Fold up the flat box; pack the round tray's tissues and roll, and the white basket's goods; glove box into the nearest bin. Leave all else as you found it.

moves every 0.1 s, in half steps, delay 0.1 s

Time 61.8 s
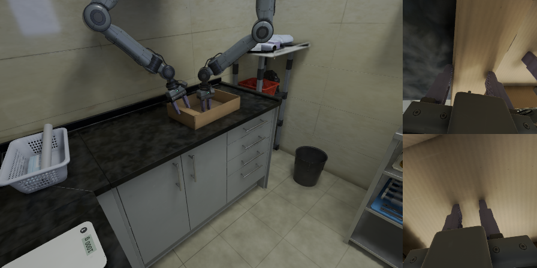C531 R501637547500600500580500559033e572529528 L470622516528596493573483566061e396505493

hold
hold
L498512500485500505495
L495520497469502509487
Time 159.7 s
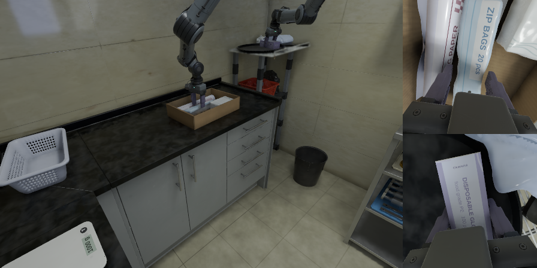C531 R627572690489595529593500537060e643518584 L490626540500600500573500431060e489519475

hold
R500496500 L500496500
R500476500 L500472500
R500452500 L501444496
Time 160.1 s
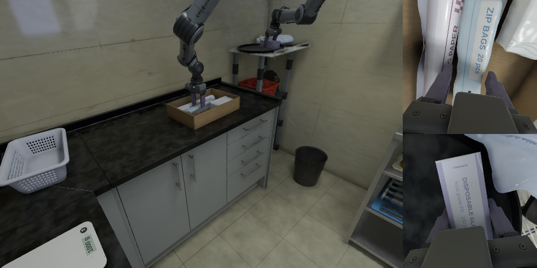C531 R627571690489595529593500537060e643518584 L490625540500600500573500431060e489519474

R505428495 L510426484
R516416485 L527424465
R538428462 L547448441
R555448441 L561476424
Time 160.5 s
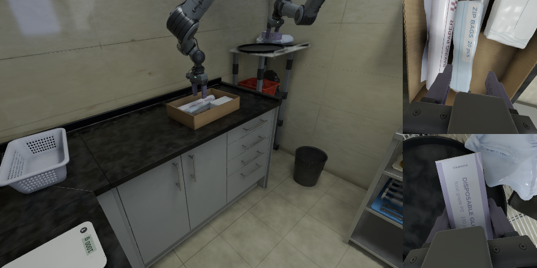C531 R630555688489595529593500537060e643519583 L494609535500600501573501431060e484514467

R567474426 L570494414
R570494422498498500500 L570498414
R569504426499486494500 L570500414
R563506433501472488500 L570502416
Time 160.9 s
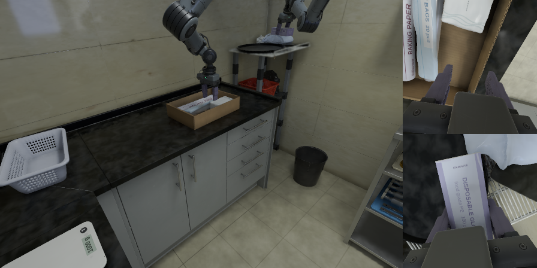C531 R644550672488595529592499539060e643527573 L509607516500600500573500431060e483511452

R561506436499466485500 L569502418
R561506436499466485500 L567500417
R561504436500466484500 L568500415
R561504436500466484500 L570500416
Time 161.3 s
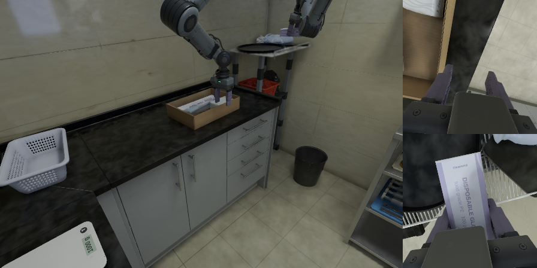C531 R658551657492596527579490561060e643531563 L524607498500600500573500431060e484507440

R560504438501466486500 L570500416
R560504438501466486500 L567500417
R561506436499468485500 L564500421
R560506438499468485500 L561500426
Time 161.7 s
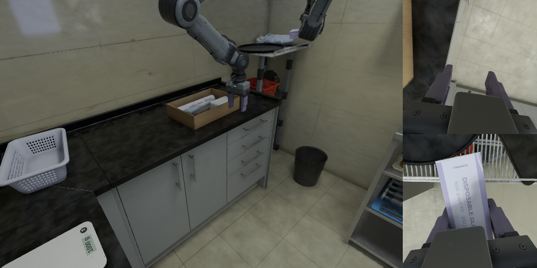C531 R670551645495596527561482577060e640534556 L538607481500600500573500431060e486501430

R558516440501466486500 L549500440
R555528441501466486500 L535500457
R550542448500466484500 L518500478
R543556457500466484500 L505500495
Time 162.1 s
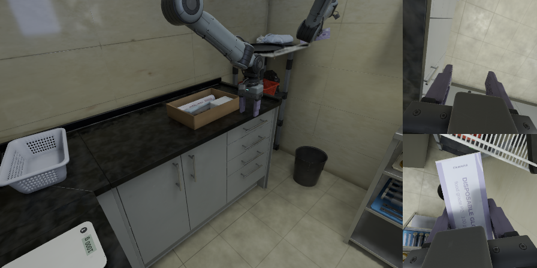C531 R684556630499596527534475591060e636535550 L550607467500600500573499431060e488500426

R535568467501466486500
R527576474501468486500
R522580477501468486500
R521580480501466486500
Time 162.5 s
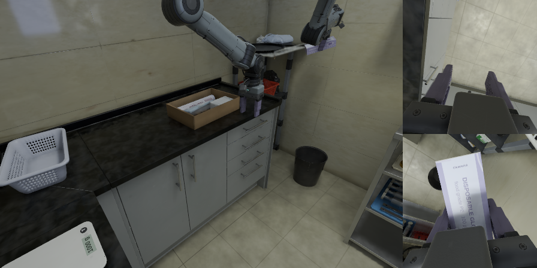C531 R691570624503596527510473596060e638537541 L550607467500600500573500431060e488500426

R519580482501466486500
R521580482501466486500
R521580482503466486500
R518580484503466486500
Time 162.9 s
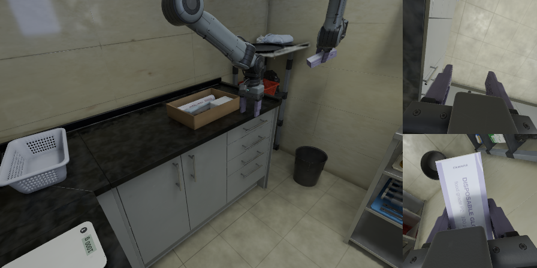C531 R695588619506596529482473595060e652539527 L550607467500600500573500431060e488500426

R519580482501466486500e581486445
R519580482501468486500e569482459
R517580481503468486500e563482470
R519580482503466486500e558482481
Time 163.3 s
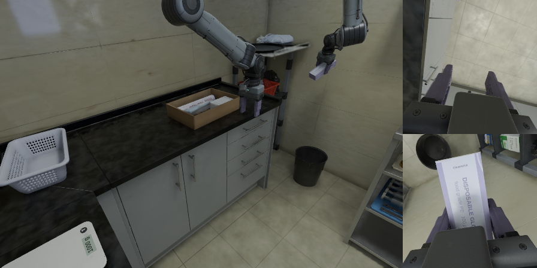C531 R700608615509594532452476585060e670537515 L550607467500600500573500431060e488500426

R519580482501466486500e549484493
R518580484501466486500e542488504
R519582482501468486500e534490512
R521584480501472488500e523494522
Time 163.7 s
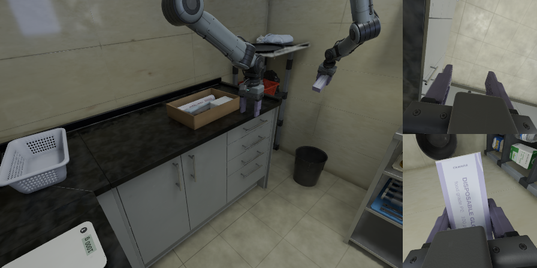C531 R703624611510593535432481571060e681533514 L550607467500600500573500431060e488500426

R521588480502484492500
R519590480
R517580481 L500500500
R514562485
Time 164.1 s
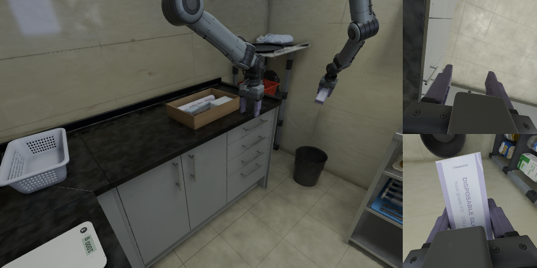C531 R708644607511592537422484561060e684533521 L550607467500600500573500431060e488500426

R509534490
R503510497
hold
hold
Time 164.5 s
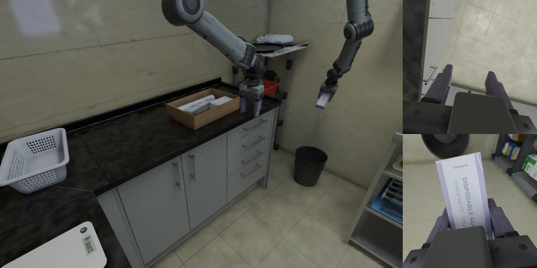C531 R710652605511592537422484561060e684534529 L550607467500600500573500431060e488500426

hold
R498504500e496506499 L500504500e497506505
R500512500e496512501 L500512500e497512505
R500520500e498520500 L500520500e498520501
R500526500e500528498 L500526500e500526500
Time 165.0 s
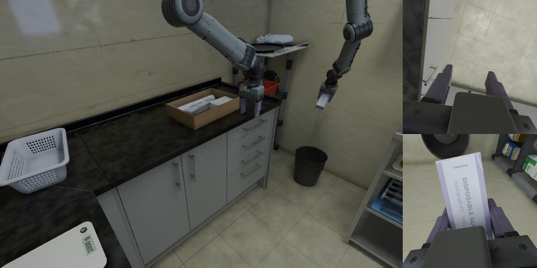C531 R710654605511592537422484561060e683535529 L550609467500600500573500431060e488502426

R500532498e500534498 L500532500e500534500
R500540500e500538502 L500540500e500538500
R500546500e498540508 L500546500e502544500
R500548502e499540512 L500550500e504544501
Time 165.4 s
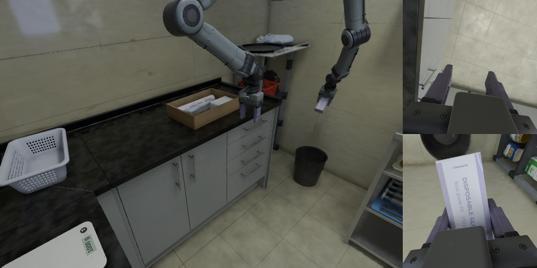C531 R710661604511592537422484561060e683542529 L550616467500600500573500431060e488509426

R500544500e499540506 L500544500e502542500
R500540500e500540502 L500540500e500540500
R500540500e500540502 L500540500e500540500
R500538500e500540498 L500538500e500538500
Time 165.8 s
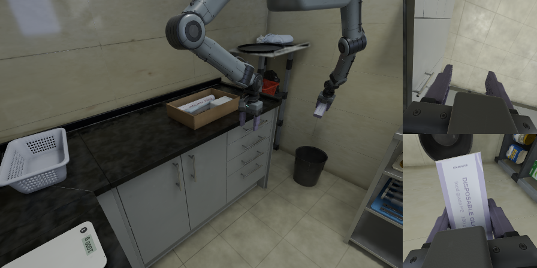C531 R710671605511592537422484561060e683551531 L550626467500600500573500431060e489518427

R500538500e500540498 L500538500e498538500
R500540498e500540500 L500540500e500540500
R500538500e500540500 L500538500e500540500
R500538502e500540498 L500536500e500538500
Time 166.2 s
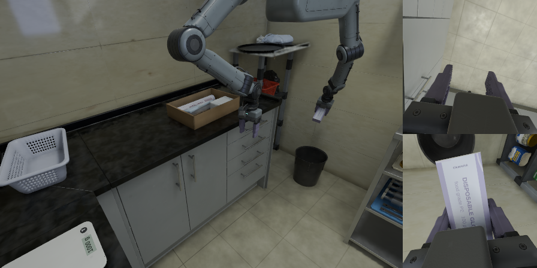C531 R710680604511592537422484561060e683560531 L550635467500600500573500431060e489527427

R500540500e500540500 L500540500e500540500
R500540500e500540500 L500542500e500540500
R500538500e500540498 L500538500e500540500
R500538500e501540496 L500536500e498538500
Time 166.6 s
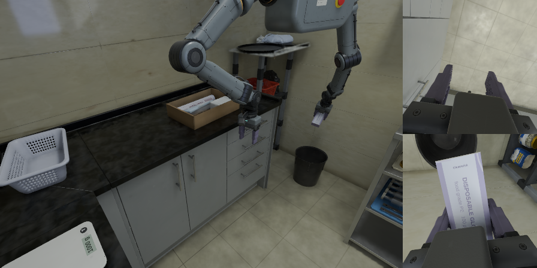C531 R710689605511592537422484561060e683569531 L550644467500600500573500431060e489536427

R500542500e500540500 L500540500e500540500
R500540500e500540500 L500542500e500542500
R500540500e500540502 L500542500e500542500
R500540500e500540500 L500540500e500540500
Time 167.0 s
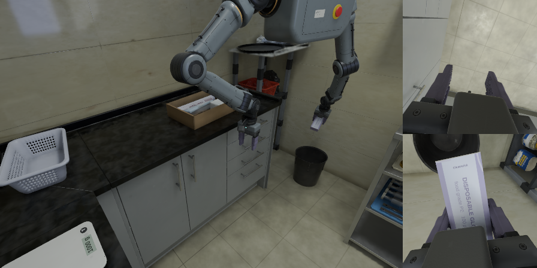C531 R710697605511592537422484561060e683578531 L550652467500600500573500431060e489545427

R500540500e500540500 L500540500e500540500
R500538500e500540498 L500538500e500540500
R500538500e500540498 L500538500e500540500
R500540500e500540500 L500540500e500540500
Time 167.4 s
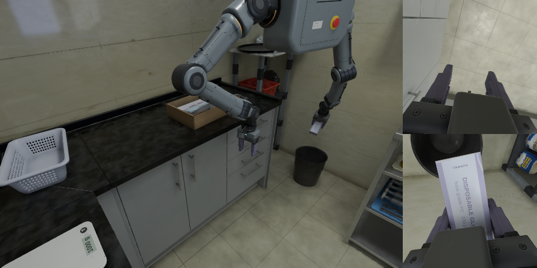C531 R710707605511592537422484561060e683587531 L550662467500600500573500431060e489554427

R500540500e500540500 L500540500e500540500
R500538500e500540498 L500538500e500538500
R500538500e500540498 L500538500e500540500
R500538500e500540498 L500538500e500540500
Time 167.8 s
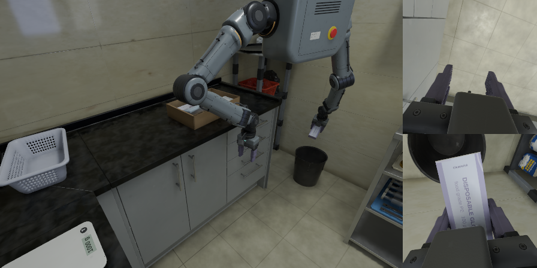C531 R710716605511592537422484561060e683595531 L550671467500600500573500431060e489563427

R500540500e500540500 L500540500e500540500
R500540500e500540500 L500540500e500540500
R500540500e500540500 L500540500e500540500
R500536500e501540494 L500536500e498538500
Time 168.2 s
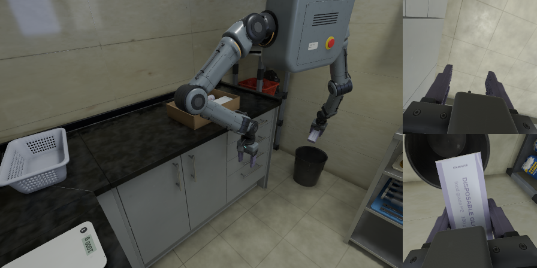C531 R710725605511592537422484561060e683604531 L550679467500600500573500431060e489572426

R500528500e502540484 L500528500e496534499
R500520500e501530488 L500520500e496526499
R500514498e501516496 L500514500e498514500
L500506500
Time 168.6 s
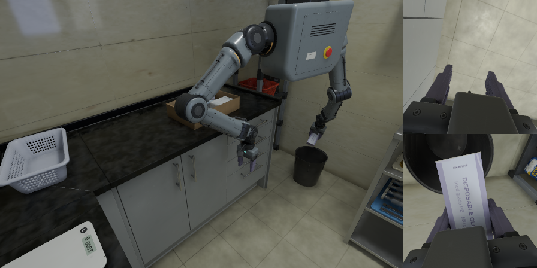C531 R710731605511592537422484561060e683613528 L550685467500600500573500431060e488579426

hold
hold
hold
L500502500
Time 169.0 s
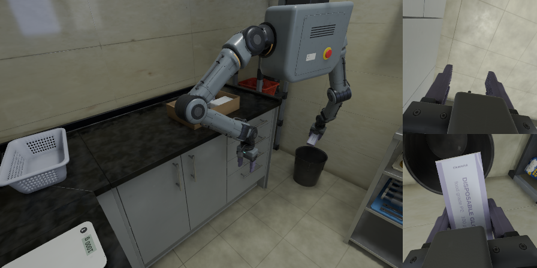C531 R710732605511592537422484561060e683613528 L550686467500600500573500431060e488580426

R500504500 L500506500
R500510500e500512500 L500512500e500512500
R500518500e500520498 L500518500e500520500
R500526498e500528498 L500524500e498526500
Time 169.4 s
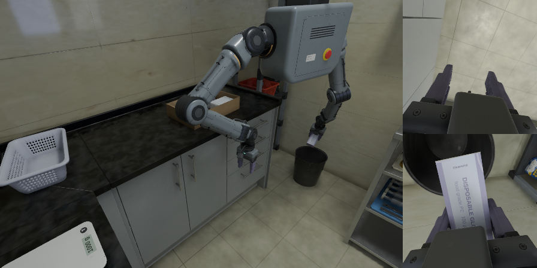C531 R710733605511592537422484561060e683614529 L550688467500600500573500431060e488581426

R500532500e500532500 L500532500e500532500
R500538502e500538502 L500540500e500538500
R500544500e499540506 L500544500e502542500
R500552500e499540514 L500550500e504546501
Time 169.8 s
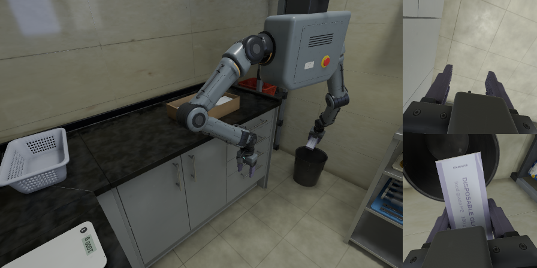C531 R710740605511592537422484561060e683621529 L550695467500600500573500431060e488588426

R500548500e500540510 L500548500e502544500
R500540500e500540500 L500540502e500540500
R500536500e501540496 L500536500e500538500
R498538500e500540498 L500538498e500540500
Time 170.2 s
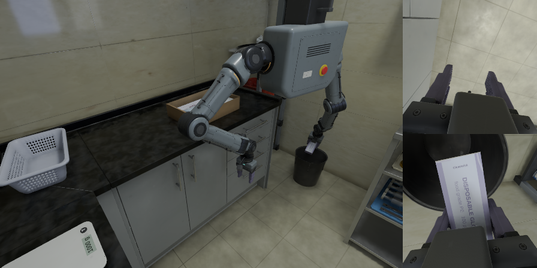C531 R710751605511592537422484561060e683630531 L550706467500600500573500431060e489597427

R500540500e500540500 L500540500e500540500
R500542500e500540502 L500542502e500540500
R500540500e500540500 L500540500e500540500
R500540500e500540500 L500540500e500540500
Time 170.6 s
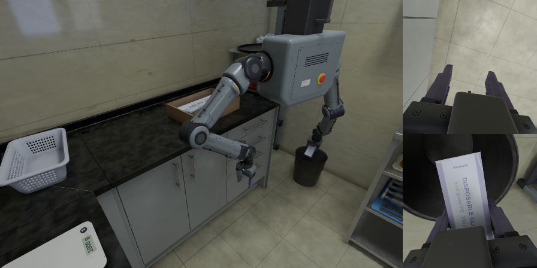C531 R710759605511592537422484561060e683639531 L550714467500600500573500431060e489606427

R500540500e500540500 L500540500e500540500
R500538500e500540498 L500538500e500540500
R500540500e500540500 L500540500e500540500
R500540500e500540500 L500540500e500540500
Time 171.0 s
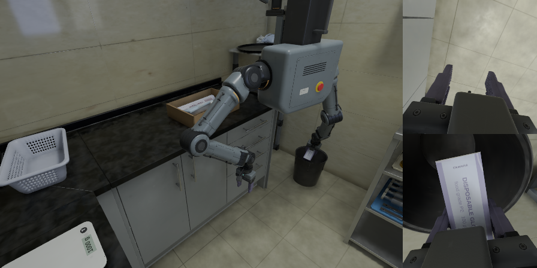C531 R710769605511592537422484561060e683648531 L550724467500600500573500431060e489615427

R500538500e500540498 L500538500e500540500
R500538500e500540498 L500538500e498538500
R500542500e500540502 L500542500e500540500
R500542500e500540502 L500542500e500540500
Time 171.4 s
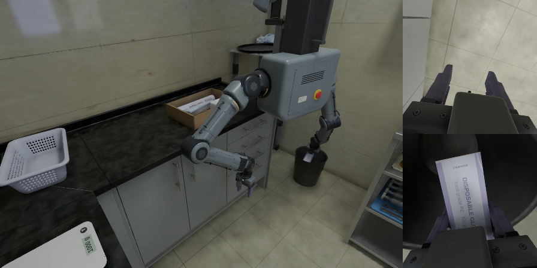C531 R710778605511592537422484561060e683657530 L550733467500600500573500431060e489624427

R500538500e500540498 L500538500e500540500
R500540500e500540500 L500540500e500540500
R500540500e500540498 L500540500e500540500
R500538500e500542498 L500540500e500540500
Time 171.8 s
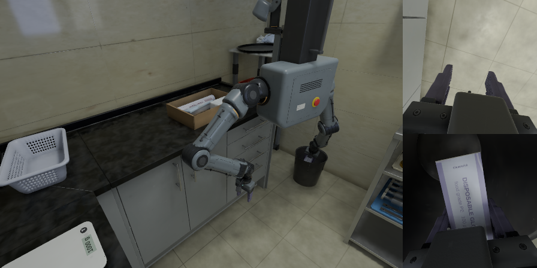C531 R710787605511592537422484561060e683666531 L550742467500600500573500431060e489633427

R500540500e500540500 L500540500e500540500
R500542500e500540502 L500540500e500540500
R500540500e500540500 L500540500e500540500
R500538500e500540498 L500538500e500540500
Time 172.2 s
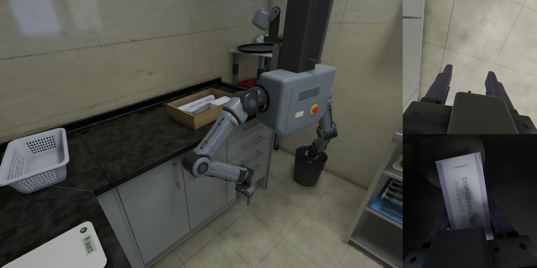C531 R710795605511592537422484561060e683675531 L550750467500600500573500431060e489642427

R500538500e500540500 L500540500e500540500
R500540500e500540500 L500540500e500540500
R500540500e500540502 L500540500e500540500
R500538500e500540498 L500538500e500538500
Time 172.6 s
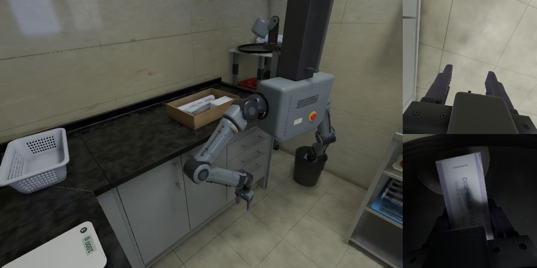C531 R710804604511592537422484561060e683683531 L550759467500600500573500431060e489651427

R500538500e500540500 L500538500e500540500
R500538500e500540498 L500538500e500538500
R500534500e500540492 L500534500e498536500
R500526500e502538484 L500526500e496532499
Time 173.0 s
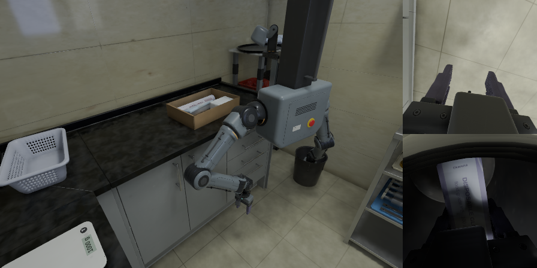C531 R710812605511592537422484561060e683692530 L550767467500600500573500431060e489660427

R500520498e502526490 L500518500e496524499
R500512498e500514498 L500512498e500512500
L500506500
hold
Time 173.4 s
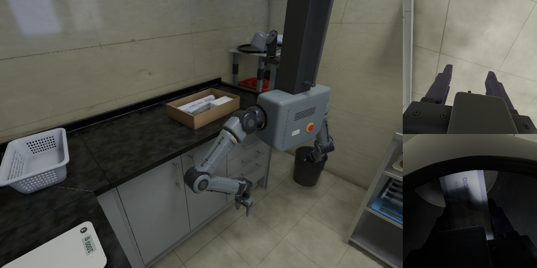C531 R710817604511592537422484561060e683698528 L550772467500600500573500431060e488665426

hold
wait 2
R500502500500500500525
hold
hold
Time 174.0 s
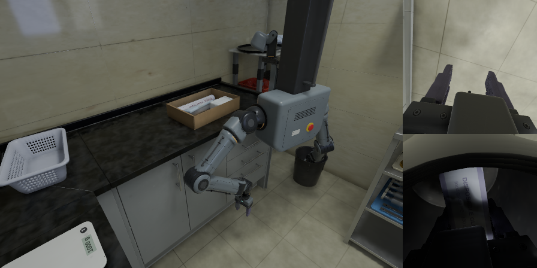C531 R710817604511592537422484561060e683698529 L550772467500600500573500431060e488665426

R500500500
hold
hold
hold
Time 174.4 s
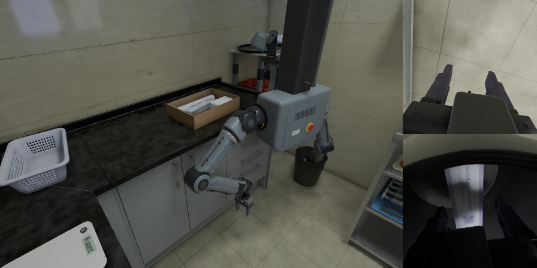C531 R710817605511592537422484561085e683698529 L550772467500600500573500431060e488665426

hold
R500500500
hold
R500496500
R500476500
R500452500
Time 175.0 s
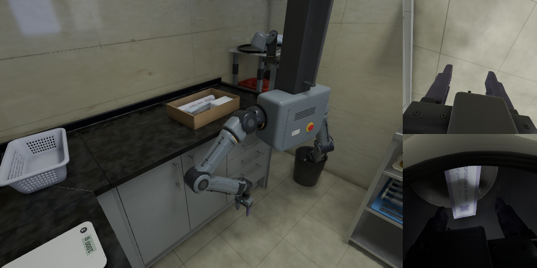C531 R710817605511592537422484561085e683698528 L550772467500600500573500431060e488665426

R502432499
R500418498e511488437
R500410500e508488440
R500408502e510486449
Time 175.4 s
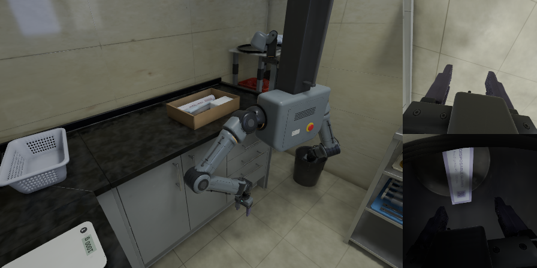C531 R710802604511592537422484561085e686696516 L550772467500600500573500431060e488665426

R500408502e508486457
R501408502e506488465
R500416500e504490474
R500426500e502492482
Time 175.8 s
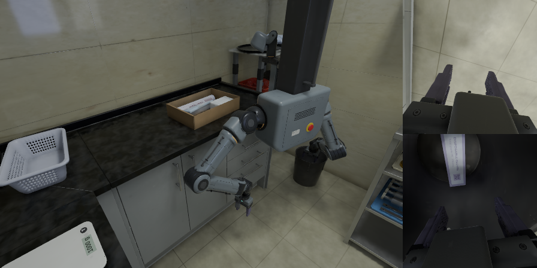C531 R710782605511592537422484561085e688693505 L550772467500600500573500431060e488665426

R500440500e500496490
R500456500e499498494
R500478502
R500494502
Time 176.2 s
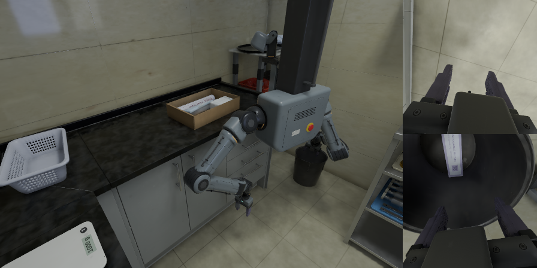C531 R710768604511592537422484561085e688692502 L550772467500600500573500431060e488665426

hold
R500500500
hold
hold
